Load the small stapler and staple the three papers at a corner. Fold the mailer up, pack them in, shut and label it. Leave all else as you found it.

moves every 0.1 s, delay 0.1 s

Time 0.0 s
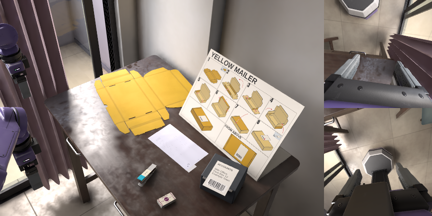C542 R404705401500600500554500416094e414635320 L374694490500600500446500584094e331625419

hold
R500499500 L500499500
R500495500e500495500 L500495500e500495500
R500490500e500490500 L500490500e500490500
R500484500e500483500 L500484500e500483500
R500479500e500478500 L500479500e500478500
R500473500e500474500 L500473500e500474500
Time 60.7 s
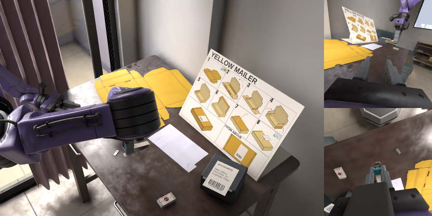C542 R470716437500600499455500589018e487611371 L418723490593500462462500407040e310662520

R452499561501543500500e477495572
R452499561501543500500e470496570
R452499562501542500500e466499566
R452499562501535500500
R451499560501526501500 L501499499
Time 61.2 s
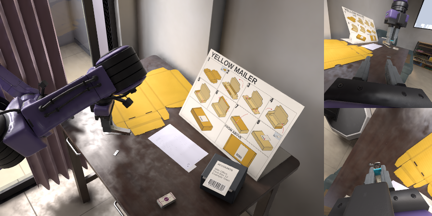C542 R449716465500600500521500598018e474609407 L418723490593500462462500407040e310662520

R448498556501515501500 L506499497
R447499549e461513543 L511499495
R461499534e472511529 L511499496
R479499518 L509500497500500500492
R494499506 L514500494
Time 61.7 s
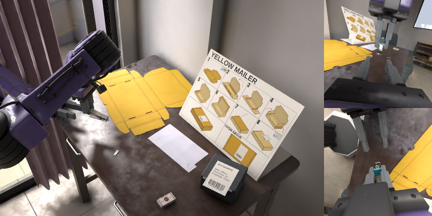C542 R430716484499600499538501592018e461612423 L421722489593500462462500407040e312663520

L524500490
R501500499 L532500487
L533500487
L523500491
L512499495500500500497
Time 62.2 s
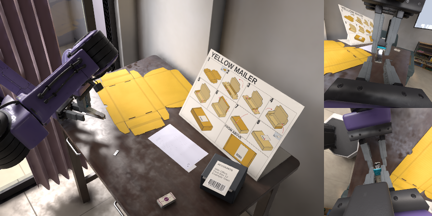C542 R429715486499600500538500592018e460613424 L430722485593500462462500407032e318667519

L503500499500500501497
hold
L500500499
hold
hold
hold
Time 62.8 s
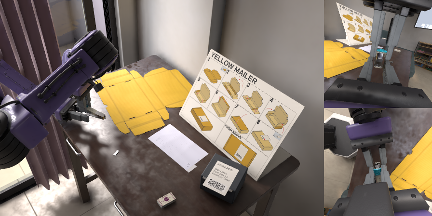C542 R429715486499600500538500593018e460613424 L433722484593500462462499407029e320668519

hold
hold
L500500500500500500480
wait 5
R502494500503500507500
R503489500506500514500
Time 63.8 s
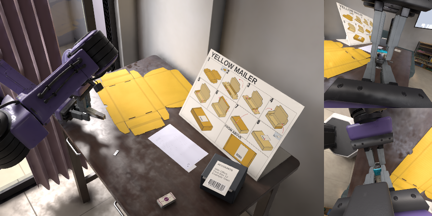C542 R429716486499600500538500593018e460613424 L433722484593500462462499407018e320668519

R505485499508500520500
R506484498509500520500
R507484498507500516500
R509484497505500511508
R514480495
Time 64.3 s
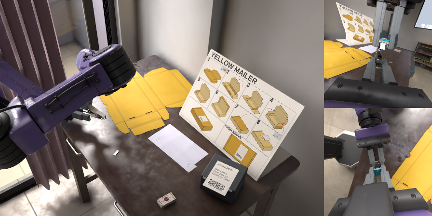C542 R431711485476596510538500593018e472617412 L434722484592500462462499408018e321668519

R521477492e514494477
R529477489
R534481487
R537487486
R538494485
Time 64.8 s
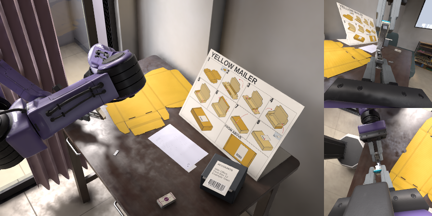C542 R439702482471595512538500593019e478615403 L434722484593501463463499407018e320668519

R538502485
R538509485 L500499500500500499500
R535517486
R532524487e509518486
R527530489
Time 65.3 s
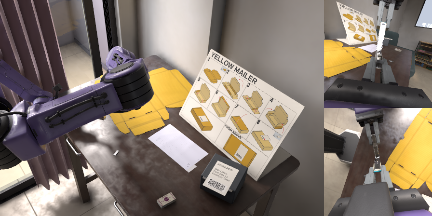C542 R454703475471595512538500593019e483616393 L433723484593501463463500407018e320668519

R521533492
R513526495
hold
hold
R498502500
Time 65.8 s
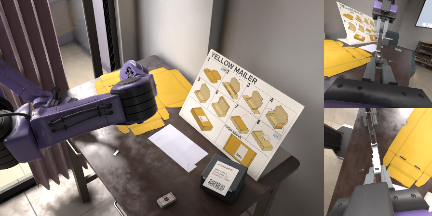C542 R463713472471595512537500593018e485623391 L433723484593501463463500407018e320668519

hold
hold
R498502500500501500514
L501498499
hold
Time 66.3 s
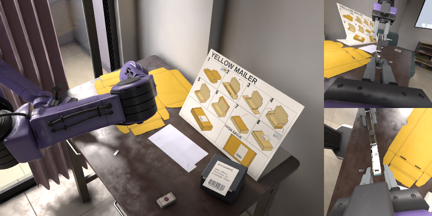C542 R463713472471595512538500592032e485623391 L433722484593500462462500407018e320668519

hold
R501497500
R505483498
R508471495501497499500
R505476487503486496500
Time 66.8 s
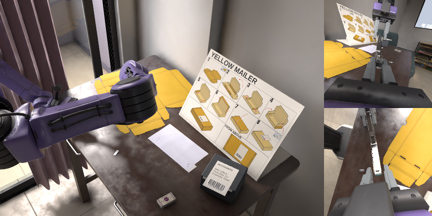C542 R464709472472595512538500592032e485621389 L433722484593500462462500407018e320668519

R499492479505472492500
R494507473506462489500e505503483
R492514471506458488500
R491516471506457488500
R491516472505456488500
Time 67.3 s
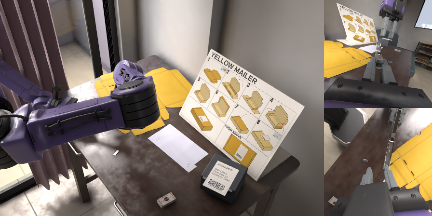C542 R462710461480598508489490599032e487620382 L433722484593500462462500407018e320668519

R491518473504456488500e502507492
R492520475502456488500e502508494
R494525480501456489500e501513501
R496529486500456490500e500516507
R498536492499460491500
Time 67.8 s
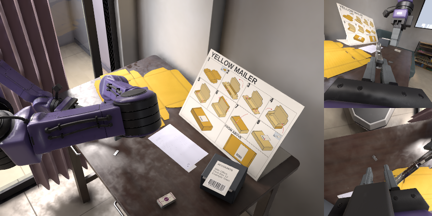C542 R460718452492600503435492576032e488623380 L433722484593500462462500407018e320668519

R499538497498466493500
R499529499499477495500
hold
hold
hold
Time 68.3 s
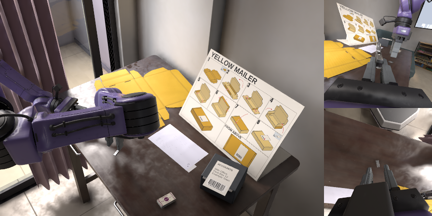C542 R459730451500600500411500546032e487629386 L433722484593500462462500407018e320668519

R500500500
hold
R500507501500501500488
R500519500
R499527500499500500500
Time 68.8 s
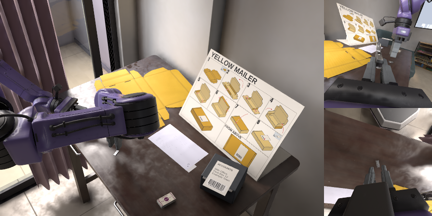C542 R459732451500600500411500546020e487630387 L433722484593500462462500407018e320668519

R500527500e497519507
R500519500e498514504
R500510500
R500504500501500500497
hold
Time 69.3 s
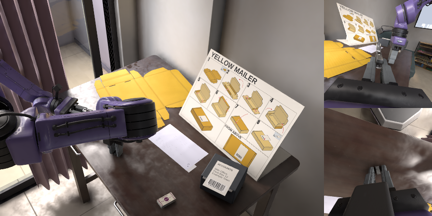C542 R459739451500600500411500546017e486635389 L433722484593500462462500407018e320668519

hold
hold
R500500500500500500491
hold
hold
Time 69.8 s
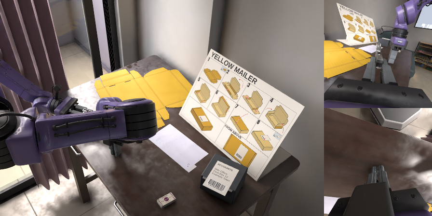C542 R459739451500600500411500546009e486635388 L433722484593500462462500407018e320668519

hold
R500499500500500500497
R500499500500500500506
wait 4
R500475500500508500500
R500450500500518501500e504470487 Le500501500
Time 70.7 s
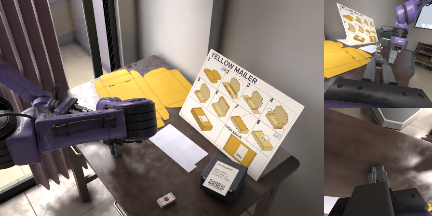C542 R459739451500600500411500546009e486635388 L433722484593500462462500407018e320668519

R499431501500532502500e505458481
R496429503500543503500e501458486
R488439515499550503500e495461504
R478451529499554504500e489465522
R468468543498554504500e482473542
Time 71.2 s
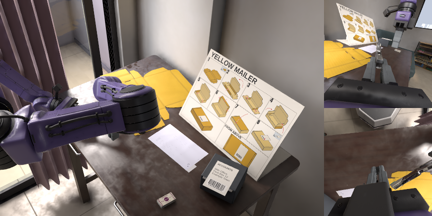C542 R457714454497600502446497584009e486618386 L433722484593500462462500407018e320668519

R462481552498554504500e476481553
R458490556498554504500e471489558
R457495556499552504500e468495556
R460504549499541503500
R463514541500528503500
